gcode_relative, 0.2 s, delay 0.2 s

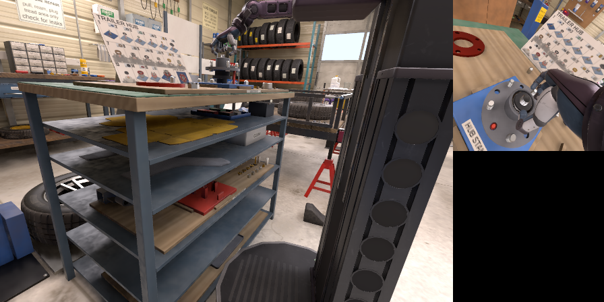R 393 -315 993, -3 18 -98, 99 15 0, 31, tips 13 9 91, 13 69 92, 6 37 61, -8 34 52, -18 34 47. Base. Camera 86 562 891, 28 -91 -30, -95 -31 5

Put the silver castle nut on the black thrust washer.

G91 G1 X-0.2 Y-0.1 Z6.8 A0.0 B0.0 C0.0 S29.9
M100 (ring) 0.0 0.0 1.1
M100 (little) -0.1 0.0 1.0
